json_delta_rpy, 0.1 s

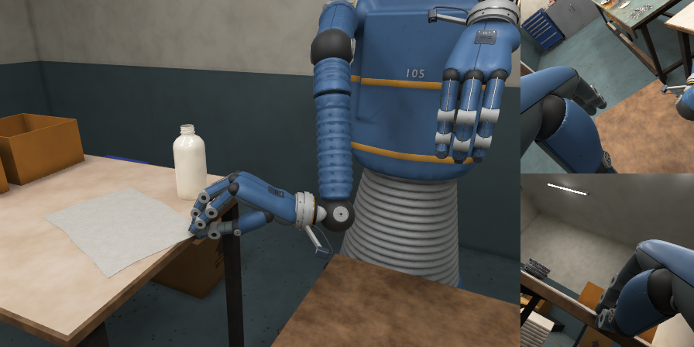R 828 -312 775, 41 -76 -50, 24 -44 87, 0, tips 28 62 199, 38 82 200, 7 82 200, -22 81 194. L 585 157 988, 0 0 -100, -100 0 0, 154, tips 26 17 196, 37 -167 198, 7 -168 200, -22 -169 194. Camera 1422 198 1209, -80 -47 -37, -50 86 -2

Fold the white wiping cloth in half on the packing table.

{"right": {"position": {"x": 1.2, "y": -1.8, "z": 1.6}, "rotation": {"roll": 0.6, "pitch": 0.3, "yaw": 0.0}}, "left": {"position": {"x": 0.0, "y": 0.1, "z": 0.0}}}
